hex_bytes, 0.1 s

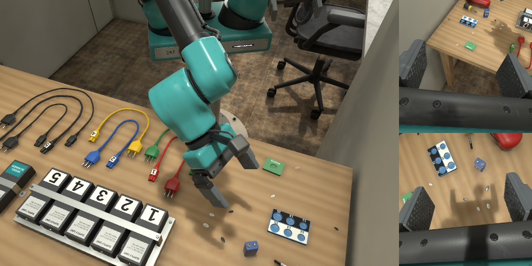R 65 501 297, 54 72 -42, -61 0 -79, 94. L 237 385 711, 0 30 -95, -99 10 3, 94. Camera 686, 0 77 64, 100 0 0

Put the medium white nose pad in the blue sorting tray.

7EC7928D28177D77F90008007FF7FF800800800000
